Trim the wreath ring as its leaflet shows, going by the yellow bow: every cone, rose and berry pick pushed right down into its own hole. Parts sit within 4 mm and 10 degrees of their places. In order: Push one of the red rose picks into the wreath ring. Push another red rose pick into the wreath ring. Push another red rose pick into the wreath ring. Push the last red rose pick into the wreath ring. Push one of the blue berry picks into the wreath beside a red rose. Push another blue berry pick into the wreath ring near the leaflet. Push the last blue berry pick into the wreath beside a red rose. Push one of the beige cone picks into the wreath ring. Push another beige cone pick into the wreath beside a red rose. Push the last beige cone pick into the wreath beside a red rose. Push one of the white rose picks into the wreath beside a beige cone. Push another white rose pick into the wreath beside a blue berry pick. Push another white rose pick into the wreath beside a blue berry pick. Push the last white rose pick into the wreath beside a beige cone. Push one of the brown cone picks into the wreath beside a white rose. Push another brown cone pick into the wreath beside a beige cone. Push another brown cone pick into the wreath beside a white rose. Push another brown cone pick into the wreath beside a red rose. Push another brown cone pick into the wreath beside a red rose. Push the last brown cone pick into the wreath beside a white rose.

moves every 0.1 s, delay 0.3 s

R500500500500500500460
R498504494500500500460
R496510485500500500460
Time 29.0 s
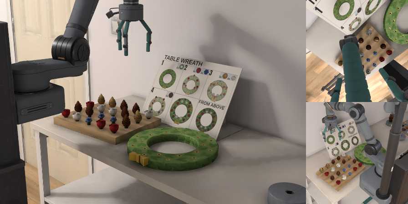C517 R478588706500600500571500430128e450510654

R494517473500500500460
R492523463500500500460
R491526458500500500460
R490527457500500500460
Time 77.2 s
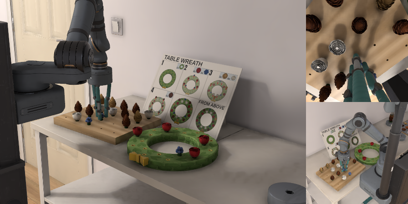C517 R448648679500600501577500436026e445523649

R500479500
R502468499
R506461498
R517460493
R529464489
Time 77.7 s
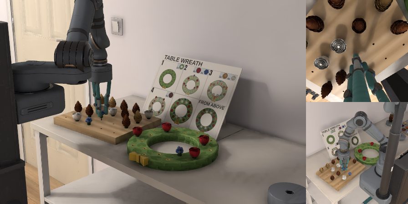C517 R448644679500600501577501436026e444520646

R541478485
R549491482499500500500
R552499481
R551500481
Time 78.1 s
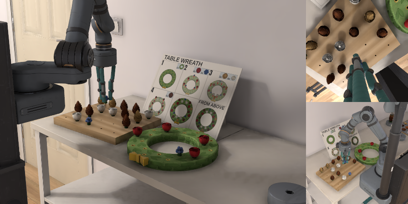C517 R455627676500600501577501436026e447511635

R550500481
R551500480
R551501481
R551501481
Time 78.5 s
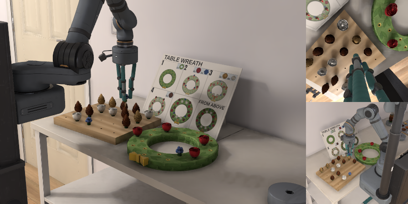C517 R474625669499600501577501436026e457512629

R551500481
R551500481
R551501481e526516491
R551501481e527518492
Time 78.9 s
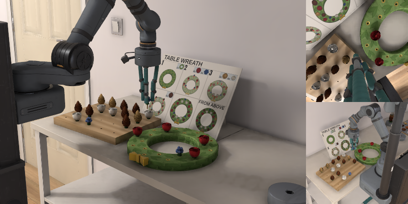C517 R499625660499600501577501436026e469515625

R550501481e528519494
R550503482e528521495
R547510483e528525496
R543517484e527528497
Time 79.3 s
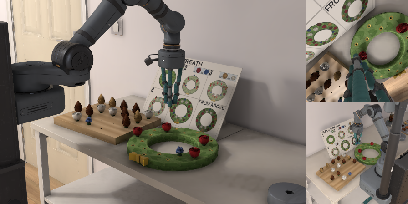C517 R518625653499600501577501436026e481522622

R529521490e520525499
R514522496
R504514500
hold
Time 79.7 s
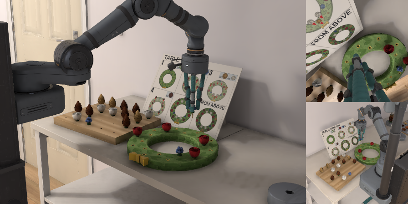C517 R542629645498600501577502436026e494533620

hold
hold
hold
R499508500499500500500
